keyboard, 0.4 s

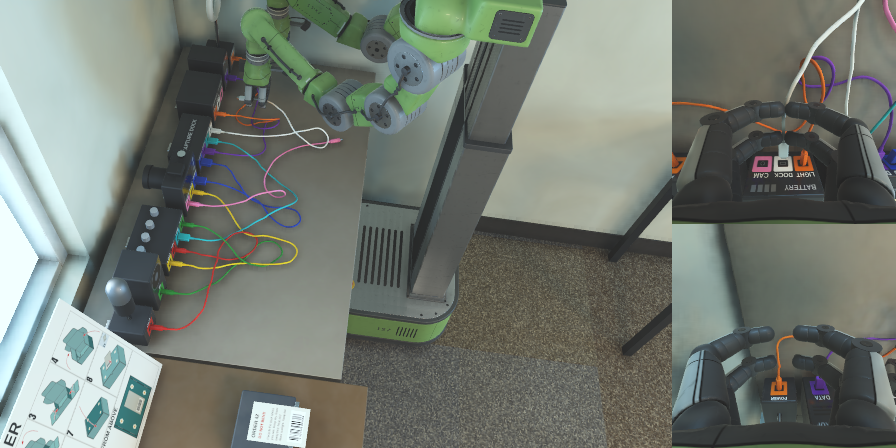R -72 1262 1439, 0 100 0, -12 0 -99, 17, tips 18 -17 131, 18 17 130, -18 17 131, -18 -16 131. L -116 1279 1269, -1 100 -4, -11 -4 -99, 0, tips 19 8 130, 18 -7 130, -18 -8 130, -18 8 130. Base. Camera 1337, 6 82 56, 100 -8 0

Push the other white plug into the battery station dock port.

B 4 0 0.0
